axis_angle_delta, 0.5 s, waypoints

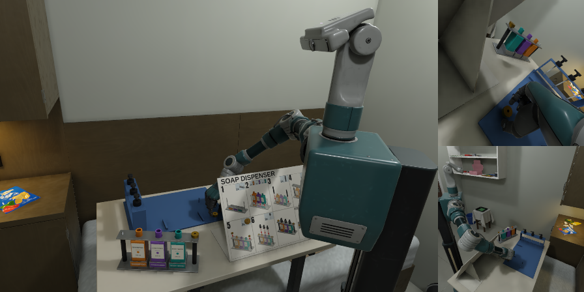R 435 -366 32, 4 4 -100, 46 89 5, 20, tips 15 23 125, 15 73 125, 7 44 74, -10 40 66, -22 39 59. Base. Camera 137 634 741, 27 -90 -36, -95 -30 5

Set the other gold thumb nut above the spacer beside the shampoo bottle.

position: 0.1 0.1 -0.3; gripper: 0.8; thumb: 0.0 0.8 0.0; index: 0.0 -1.0 0.0; middle: 0.0 0.0 0.0; ring: 0.0 0.0 -0.1; little: 0.0 0.0 0.0
base: 0.0 0.0 0.0
